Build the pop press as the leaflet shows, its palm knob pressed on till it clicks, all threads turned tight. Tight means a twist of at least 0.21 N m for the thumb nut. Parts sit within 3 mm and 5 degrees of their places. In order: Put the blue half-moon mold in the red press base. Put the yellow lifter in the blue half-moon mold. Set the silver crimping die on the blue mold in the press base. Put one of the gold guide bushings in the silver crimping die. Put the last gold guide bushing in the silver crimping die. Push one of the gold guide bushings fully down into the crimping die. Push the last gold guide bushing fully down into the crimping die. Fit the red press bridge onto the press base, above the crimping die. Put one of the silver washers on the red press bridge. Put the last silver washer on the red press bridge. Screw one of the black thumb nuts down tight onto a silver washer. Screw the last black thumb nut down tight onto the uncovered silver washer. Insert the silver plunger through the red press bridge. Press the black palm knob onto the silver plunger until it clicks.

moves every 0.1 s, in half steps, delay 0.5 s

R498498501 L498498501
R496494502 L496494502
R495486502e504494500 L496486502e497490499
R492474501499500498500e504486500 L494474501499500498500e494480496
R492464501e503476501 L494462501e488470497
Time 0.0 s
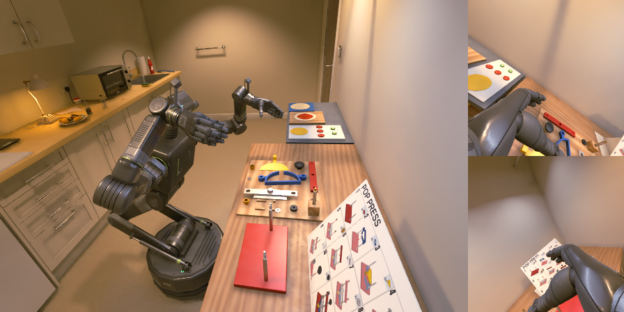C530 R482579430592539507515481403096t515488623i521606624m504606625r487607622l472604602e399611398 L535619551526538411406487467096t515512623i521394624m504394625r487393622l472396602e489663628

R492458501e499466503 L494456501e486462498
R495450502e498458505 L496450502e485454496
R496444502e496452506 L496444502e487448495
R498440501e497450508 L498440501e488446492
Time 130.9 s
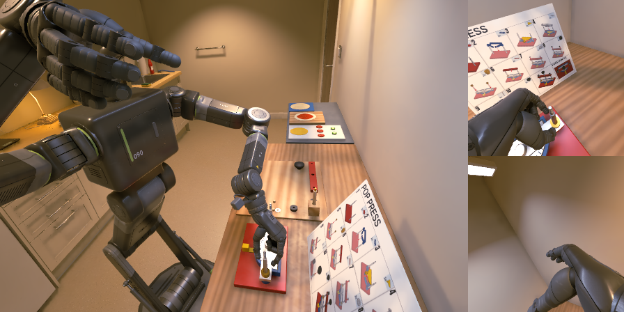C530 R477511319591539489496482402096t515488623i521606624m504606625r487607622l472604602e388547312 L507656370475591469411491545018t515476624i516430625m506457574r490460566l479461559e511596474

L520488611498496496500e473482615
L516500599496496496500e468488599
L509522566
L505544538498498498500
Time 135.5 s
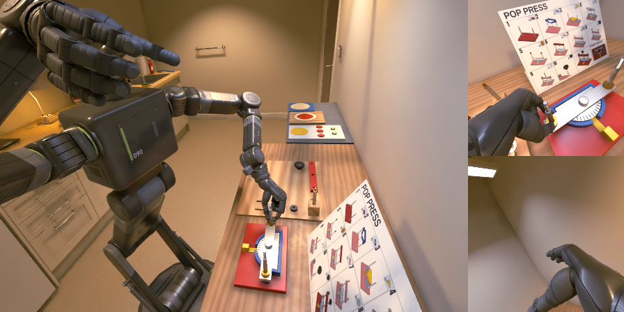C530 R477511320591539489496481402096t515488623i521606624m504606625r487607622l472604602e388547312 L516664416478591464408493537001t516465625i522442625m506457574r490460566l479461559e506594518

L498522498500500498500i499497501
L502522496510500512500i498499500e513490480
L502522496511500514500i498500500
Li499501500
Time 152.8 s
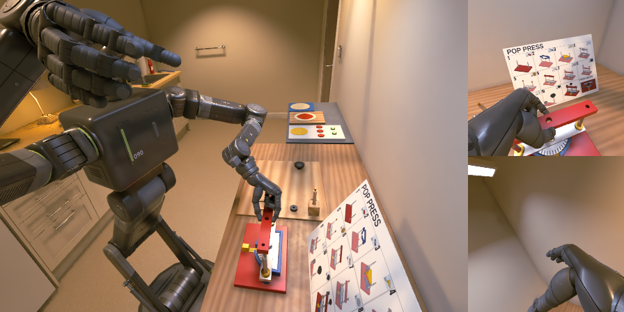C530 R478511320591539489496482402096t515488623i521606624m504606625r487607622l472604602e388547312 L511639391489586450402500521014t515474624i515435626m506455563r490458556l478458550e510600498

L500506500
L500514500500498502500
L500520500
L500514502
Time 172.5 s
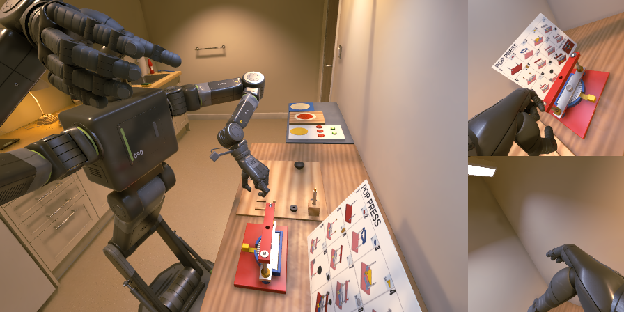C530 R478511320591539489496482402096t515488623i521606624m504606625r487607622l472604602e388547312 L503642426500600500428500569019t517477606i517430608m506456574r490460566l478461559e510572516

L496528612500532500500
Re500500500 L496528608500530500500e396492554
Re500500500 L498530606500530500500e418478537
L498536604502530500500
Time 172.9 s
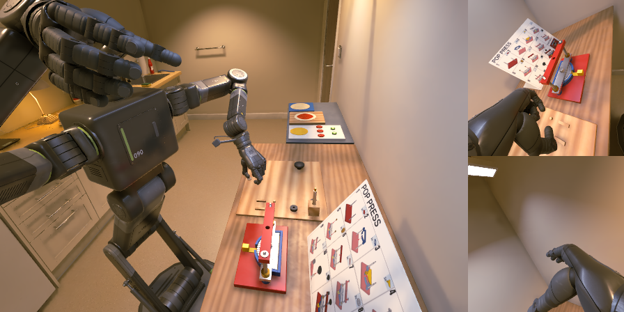C530 R478511320591539489496481402096t515488623i521606624m504606625r487607622l472604602e388547312 L502646450500600500445500583019t517477606i517430608m506456574r490460566l478461559e491573545

L498540598502532498500
L496552594500532500500
L497562584500530500500
L498566556500524500500
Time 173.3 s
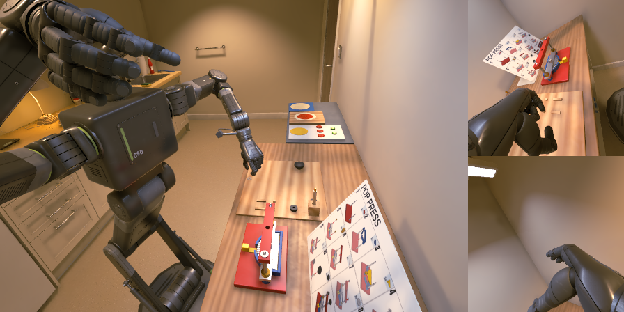C530 R477511321591539489496481402096t515488623i521606624m504606625r487607622l472604602e388547312 L501651472500600499463501593019t517477606i517430608m506456574r490460566l478461559e467574562

L499560528500518500500
L500538508
hold
hold
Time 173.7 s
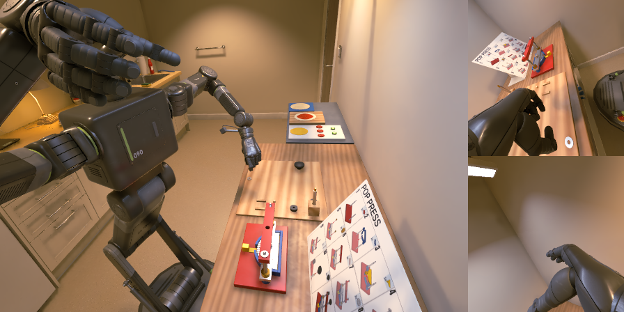C530 R477511320591539489496481402096t515488623i521606624m504606625r487607622l472604602e388547312 L501660492500600500482500598019t517477606i517430608m506456574r490460566l478461559e456570565

hold
hold
hold
hold
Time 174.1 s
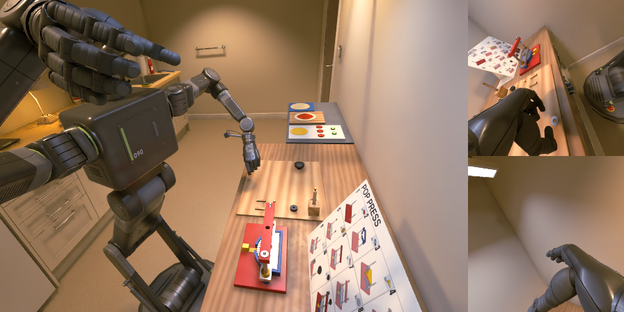C530 R477511321591539489496481402096t515488623i521606624m504606625r487607622l472604602e388547312 L501671500500600499495501600019t517477606i517430608m506456574r490460566l478461559e460573564

L500500494
hold
L500498494
hold
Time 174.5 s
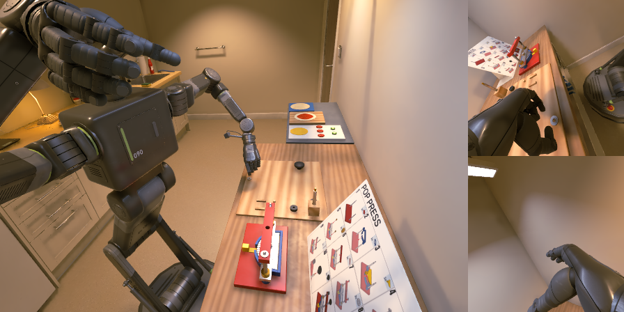C530 R477511321591539489496481402096t515488623i521606624m504606625r487607622l472604602e388547312 L500671500500600500495500600019t517477606i517430608m506456574r490460566l478461559e460573564

hold
hold
L500524498
L500546496502502498500
L502552496e553506480
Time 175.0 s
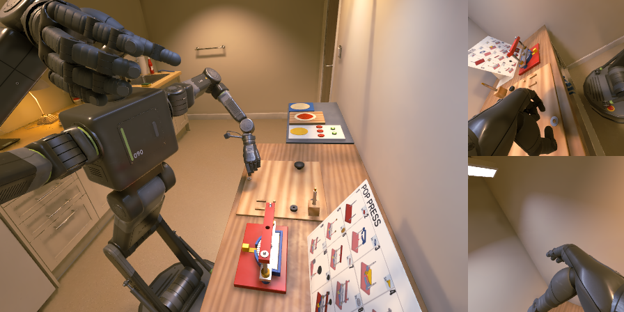C530 R477511320591539489496481402096t515488623i521606624m504606625r487607622l472604602e388547312 L501671500500600500495500600019t517477606i517430608m506456574r490460566l478461559e461573564

L502540496e545504482
L500522498e526500489
L500508498
hold
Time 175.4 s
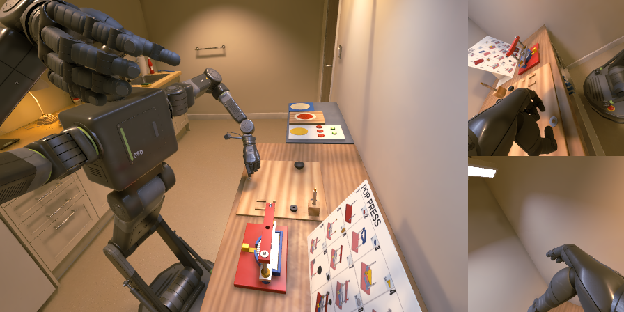C530 R477511321591539489496481402096t515488623i521606624m504606625r487607622l472604602e388547312 L500674499500600500495500600019t517477606i517430608m506456574r490460566l478461559e462573564

Li499499501
hold
Lt500495500i500504501
hold
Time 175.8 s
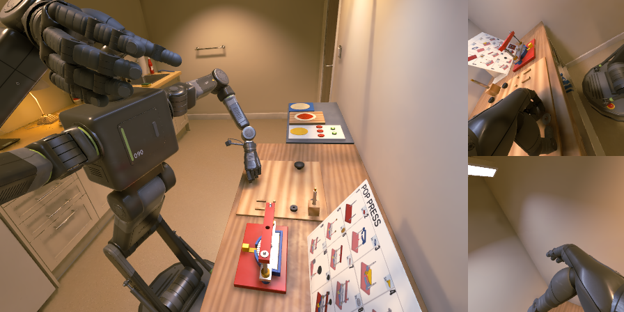C530 R478511320591539489496481402096t515488623i521606624m504606625r487607622l472604602e388547312 L501681499500600500496500600018t517477606i517430607m506456574r490460566l478461559e470574560

Li500504501
Lt500498500i500505501
Lt500498500
Li500505500
Lt501497500i501505500
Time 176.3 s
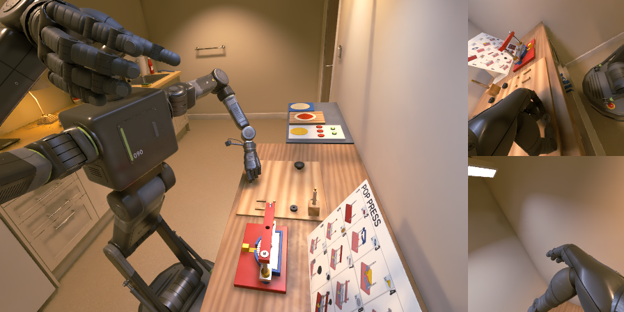C530 R477511320591539489496481402096t515488623i521606624m504606625r487607622l472604602e388547312 L501681499501600500496500600017t517476606i517431607m506456574r490460566l478461559e470574560

Lt500497500i500505500
Lt500499499i500501499m500500499
Lt500497498i500503498m500500497r500500497l501500498
hold
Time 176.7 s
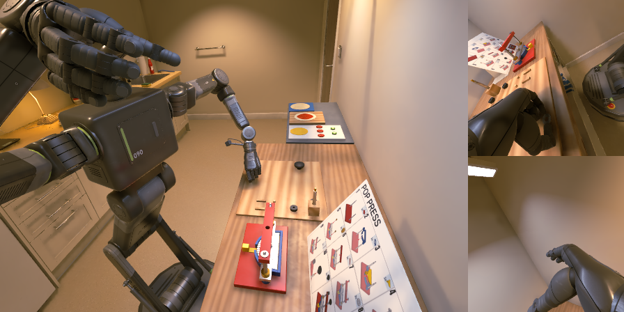C530 R477511320591539489496481402096t515488623i521606624m504606625r487607622l472604602e388547312 L501681499501600500496500600010t517471607i518437608m506456574r490460566l478461559e470574560

Lt501496499i501505499m500500497r500500497l501500497
Lm500500497r500500497
Lm500500497l501500498
Lt500497498m500500497r500500497l500500498
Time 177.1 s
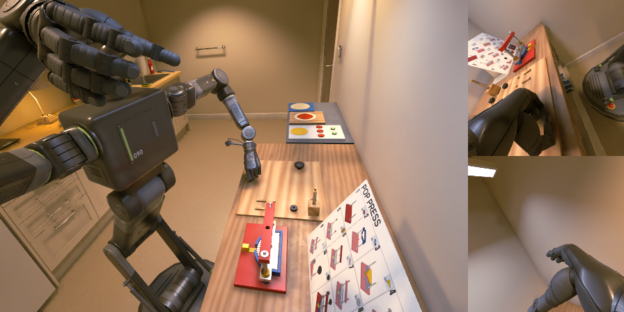C530 R477511320591539489496481402096t515488623i521606624m504606625r487607622l472604602e388547312 L501681499501600500496500600008t517471607i518439608m506456574r490460566l478461559e470574560

hold
L498498500m500500497r500499498l500499498
L498492500
L498488500
